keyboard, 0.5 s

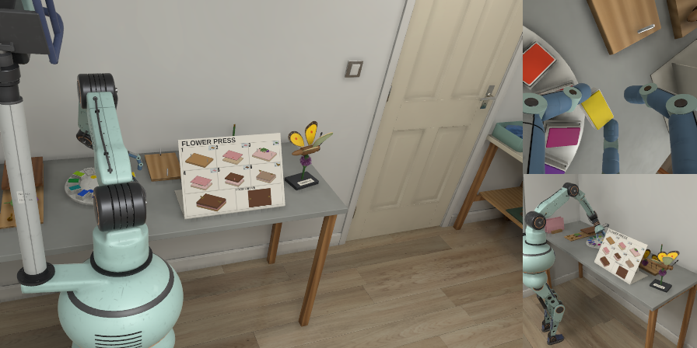R -388 1032 1539, 53 80 29, 76 -30 -57, 43, tips 0 -31 146, 23 13 145, -26 17 146. Base. Camera 1113, 7 54 84, 99 -12 0

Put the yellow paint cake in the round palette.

> a133 r4 w50 q12 x15 middle 0 -2 0
